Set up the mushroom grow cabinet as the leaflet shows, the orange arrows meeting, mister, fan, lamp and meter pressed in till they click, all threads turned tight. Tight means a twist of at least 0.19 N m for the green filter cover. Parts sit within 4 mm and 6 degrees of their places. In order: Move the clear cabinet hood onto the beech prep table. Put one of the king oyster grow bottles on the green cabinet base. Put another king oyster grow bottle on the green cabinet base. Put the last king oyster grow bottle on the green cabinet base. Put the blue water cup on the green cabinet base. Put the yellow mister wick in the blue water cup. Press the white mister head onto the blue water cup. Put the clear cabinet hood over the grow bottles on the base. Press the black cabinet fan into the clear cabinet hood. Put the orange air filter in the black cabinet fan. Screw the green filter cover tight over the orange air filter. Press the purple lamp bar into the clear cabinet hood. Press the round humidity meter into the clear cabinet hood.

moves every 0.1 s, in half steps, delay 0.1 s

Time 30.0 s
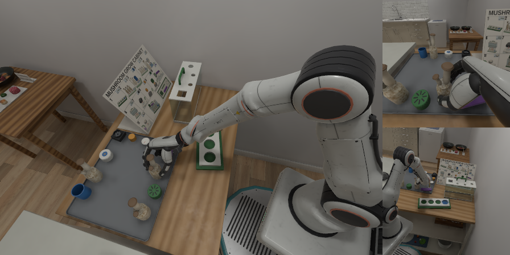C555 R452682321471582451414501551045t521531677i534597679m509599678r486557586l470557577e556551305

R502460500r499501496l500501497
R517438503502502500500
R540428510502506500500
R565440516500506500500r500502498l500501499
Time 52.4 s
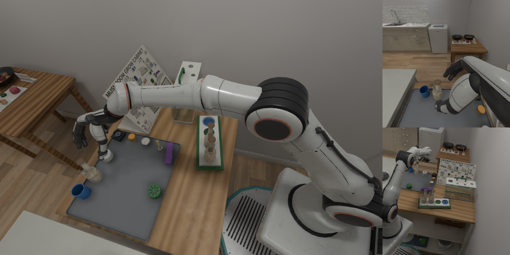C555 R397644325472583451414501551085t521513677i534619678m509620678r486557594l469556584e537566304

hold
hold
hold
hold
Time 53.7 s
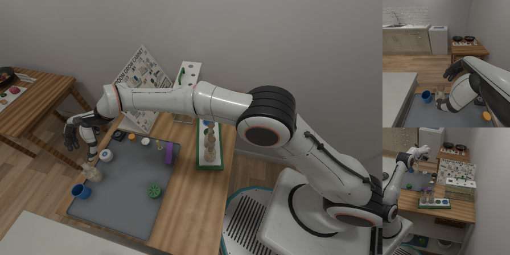C555 R389643322471582451414500551073t522520677i534615678m509615678r486557594l469556584e533571303

R472590486t500501500i500497500m500497500r499500500
R487600494t500505500i500497500m500497500r500500499l501500500
R493602497t501513499i500493500m500492499r500500496l501501497
R498596498t500499500i500499500m500499500r500500501l501500501
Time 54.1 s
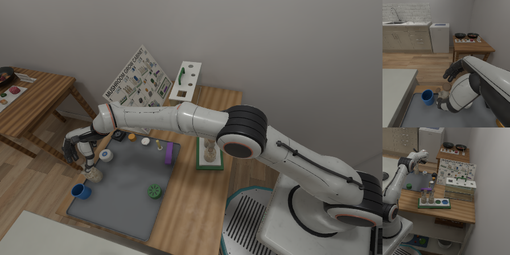C555 R381661318472582451414501550068t522523676i534613678m509612678r486557594l469556584e525584303

R502582500m500501500r500500501
R502562500l500499502
R504544501m500502500
R504520501
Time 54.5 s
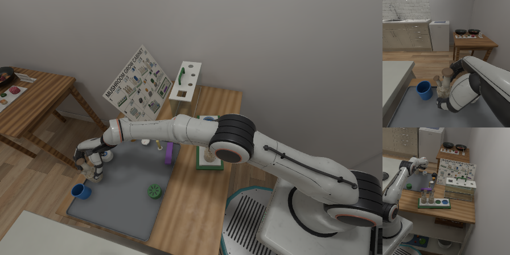C555 R380680318471582451414500551067t521523676i534611678m509611678r486557594l470555585e521593304

R504504501t500499500
hold
hold
R502498500t500503500i500497500m500497500
Rt500505500i500495500m500495500
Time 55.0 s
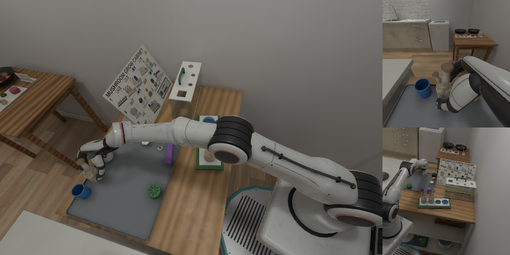C555 R380683318471582451414500551068t521522676i534611678m509611678r486557594l470555585e521594304

Rt500505500i500495500
Rt500504500i500494500m500495500
Rt500504500i500494500m500495500
Ri500494500m500495500
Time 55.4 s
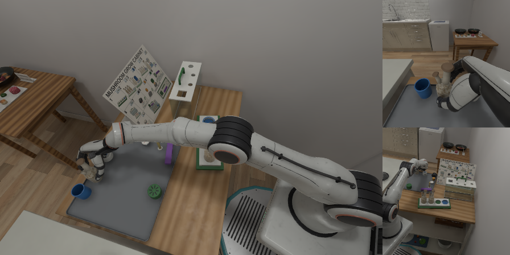C555 R380683318471582451414500551057t522527677i534605678m509605678r486557594l470555585e521594304

Rt500504500i500494500m500495500
Rt500499500i500494500m500495500
Ri500494500m500495500
Ri500500499m500495500
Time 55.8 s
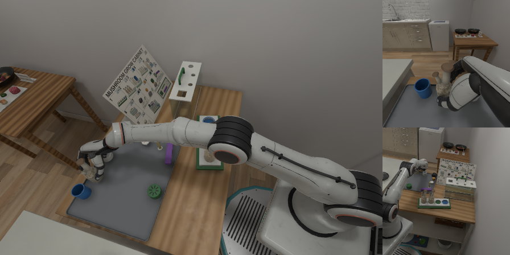C555 R380683318471582451414500551050t521527677i534597679m509599678r486557594l470555585e521594304

Rm500495500
Rt500505499i500496499m500499499
Rt501515498i499490499m500495498r500501497l501501497
Rt501525496i499486498m500491497r500500496l501501496
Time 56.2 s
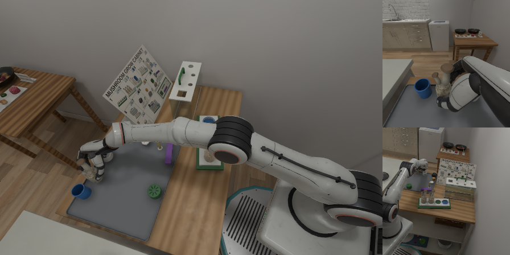C555 R380683318471582451414500551048t522527676i534596678m509597678r486557594l470555584e521594304

Rt502527494i498487497m500489496r500500496
Rt502527494i498486496m499488496r500500496l501501496
Ri498485496r500500496
Rr500500496l501501497
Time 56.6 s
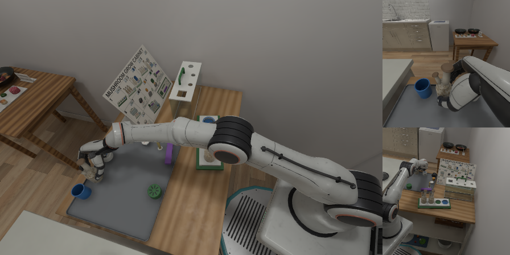C555 R380683318471582451414500551045t521529676i534595678m509596678r486557588l470557579e521594304

Rm500488496r500501496l500501497
R504492501
R504468499r499501496l500501497
R502436500
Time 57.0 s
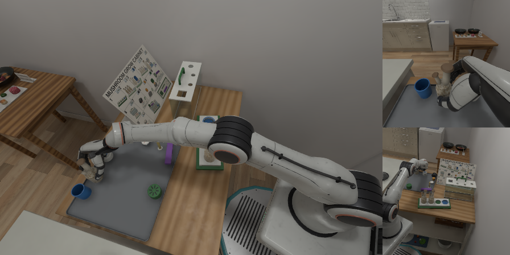C555 R381682318471582451414500551045t521529676i534595678m509596678r486558584l470558576e521594304

R504408501500502500500r499501497l500501497
R509396503
R515386506r500502498l500501498
R524388508500502500500
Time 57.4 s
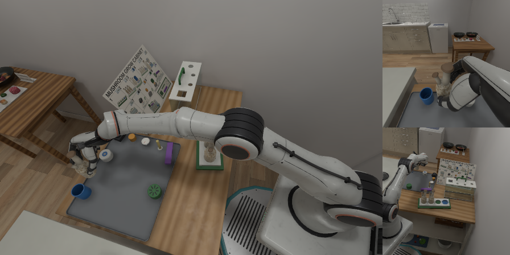C555 R381660318470582451415500552045t521529676i534595678m509596678r486559581l469559573e526582303

R534392513
R543398516502502498500t503526494r500502499
R556404524
R569414528500500498500
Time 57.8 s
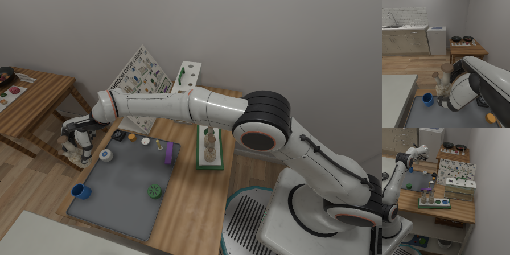C555 R388641321469582453416499554045t521529676i534595678m509596678r486561580l469560572e532571302

R582428534500500500500
R591442536500502498500
R595458538
R601466541500500498500
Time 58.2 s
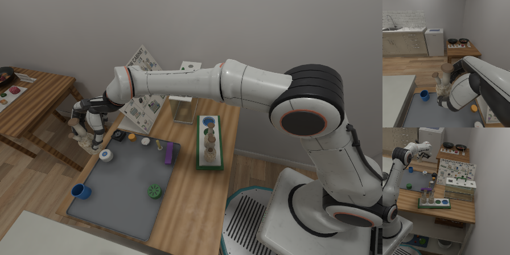C555 R405627328467582454417499556045t521529676i534595678m509596678r486561579l469560572e546556301

R603478541500500498500
R603486541500500498500
R604496543
R606498542499500496500
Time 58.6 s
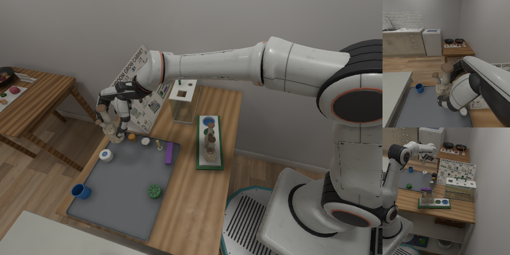C555 R427623337466582454418498557045t521529676i534595678m509596678r486561579l469560572e561546299

R605498540499502496500
R606498542
R604500543500500498500
R606500542
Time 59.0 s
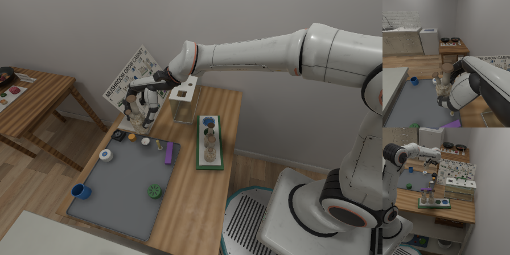C555 R452623348466583455419499559045t521529676i534595678m509596678r486561579l469560572e577539296

R603498541498500498500
R603500541498502498500t504526494i497485496
R606500542499502496500
R605498540
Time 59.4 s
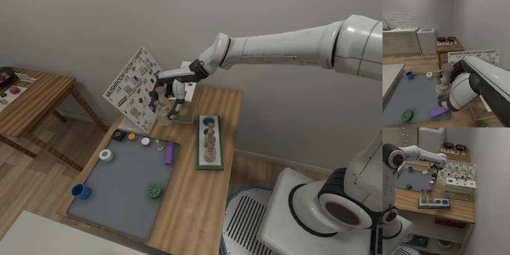C555 R471623355464582455421499561045t522529676i534595678m509596678r486561579l469560572e584537294

R606498542500500498500
R604500543500500498500
R603504541500502498500
R603512541
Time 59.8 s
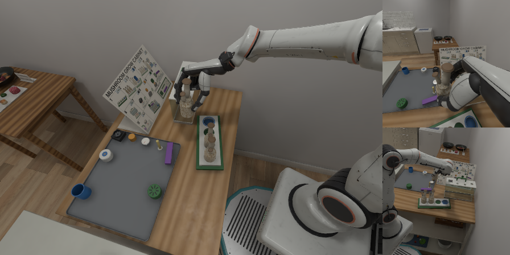C555 R493623365464582456422499562045t522529676i534595678m509596678r486561579l469560572e591535292

R595534536
R582556534497500496500
R560578523497502496500
R541594514500502498500
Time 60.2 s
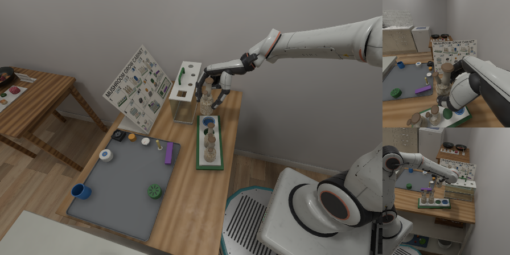C555 R512631372464582457423499563045t522529676i534595678m509596678r486561579l469560572e594536294

R521606507
R509608503500502498500
R502606500502504498500
R502602498
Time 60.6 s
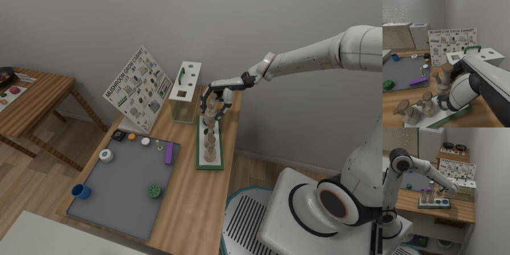C555 R515654374464582456423500564045t522529676i534595678m509596678r486561579l469560572e591539305

R502584498502502500500t502526495i498484496m500489497
R502562498
R502532498
R502510498502502500500
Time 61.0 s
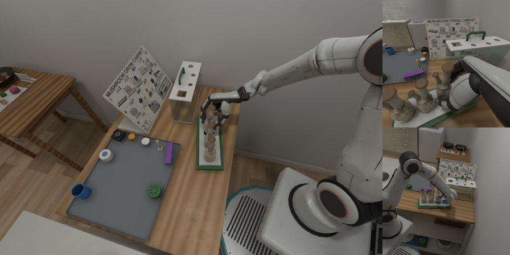C555 R516671374464583457424500565045t522528677i534595678m509595678r486561579l469560572e588544316

hold
hold
R502498498
R502500498
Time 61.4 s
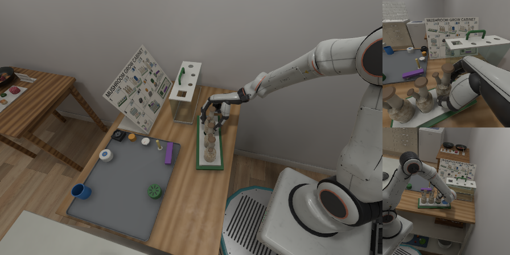C555 R516671374464583458424500565045t522528677i534595678m509595678r486561579l469560572e588544316

R500506498
R500514498
R500520498
R502522498t501527494i498485496
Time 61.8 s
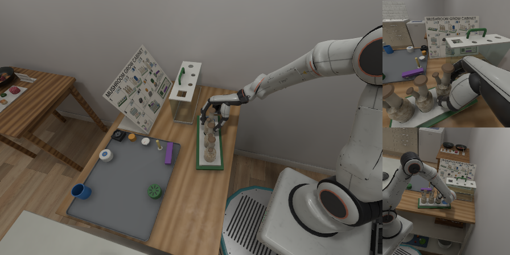C555 R515674373464583458424500565045t522528677i534595678m509595678r486561579l469560572e587545318

R502520498
R502518498
R500510500
hold
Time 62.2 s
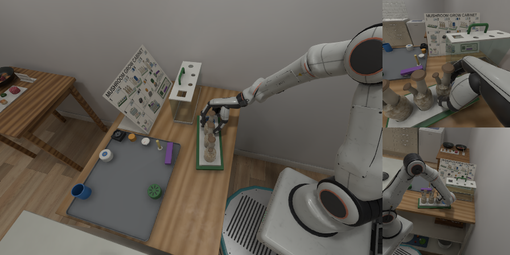C555 R515678373463583458424500565045t521528677i534595678m509596678r486561579l469560572e586547321

hold
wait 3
R501500496
hold
hold
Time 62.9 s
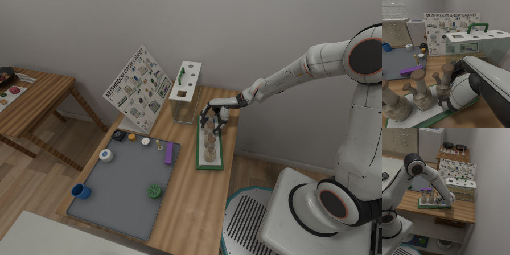C555 R515678373464583458424500565045t521528677i534595678m509596678r486561579l469560572e586547321

hold
R499500496t501514498i499492498m500494498
Rt500499500i500499500m500499500
Ri500501500m500501500
Rt500499500i500502500m500502500
Rt500499500i500502500m500503500
Rt500498500i500503500m500503500
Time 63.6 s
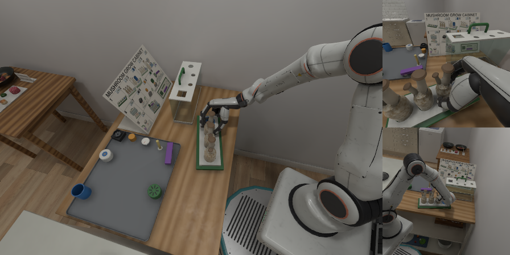C555 R515679373464583458424500565050t521526677i534597678m509598678r486561579l469560572e586547321

Rt500493500i500511500m500512500r500498505l501498505
Ri499512500l500498504
Rt500497500r500497510l501497508
Rt500502500r500499506l500499505
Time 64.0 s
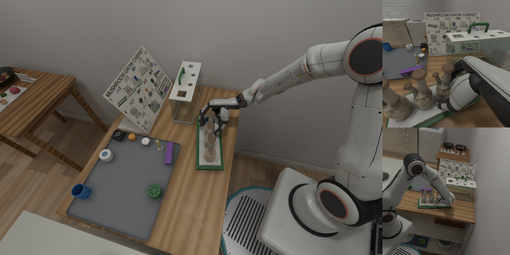C555 R515679373464583458424500565067t521520677i534608678m509609678r486559584l469558576e586547321

Rr499500505l500500505
Rt500503500r500500503l500500502
Rr500499504l501500502
Rr500500502l501500502
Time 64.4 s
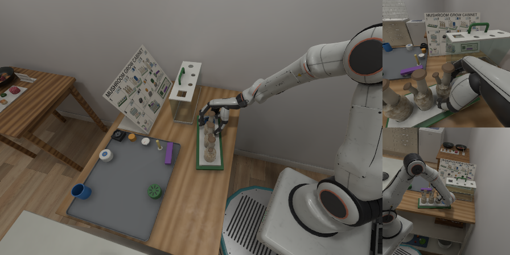C555 R515679373464583458424500565066t521523677i533610678m509610678r486558591l469557582e586547321

Rr500499502l501500502
Rl500499502
hold
R502482500t500495500i500505500m500505500
R502454500t500492500i500507500m500507500
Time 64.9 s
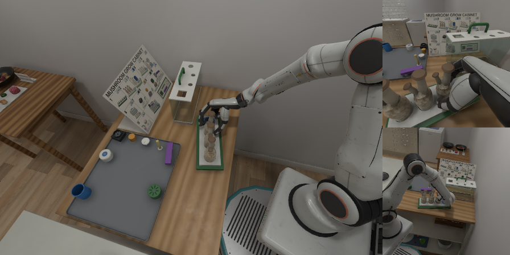C555 R515678373464583458424500565065t521523677i533610678m509610678r486557594l469556584e586547321

R502424498t500493500l501500500
R500406498500498500500
R495394497
R489390494498496500500
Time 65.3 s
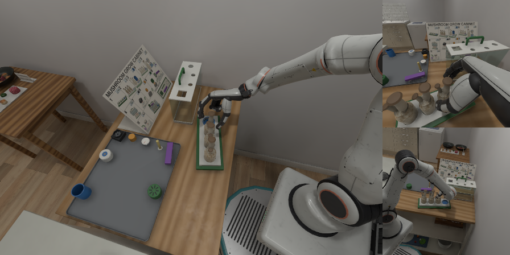C555 R515659373463583458424499565079t521516677i533617678m509617678r486557594l470556584e590540308

R475396484
R455410473498496500500
R433430460498496500500
R418454452498496500500
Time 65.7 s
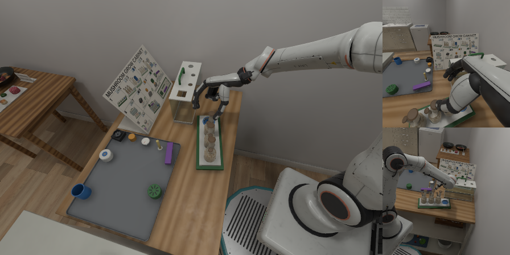C555 R506639368464583457423500563079t521516677i533617678m509617678r486557594l470556584e592536296

R409476447500496500500
R405490446500496502500
R405498446
R405500446498498502500
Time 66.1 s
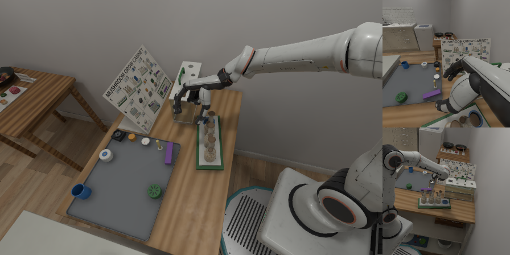C555 R488636358466583456421501561079t521516677i533617678m509617678r486557594l470556584e589536294

R405498446500498502500
R405498446500498502500
R407498446
R407500446501498504500
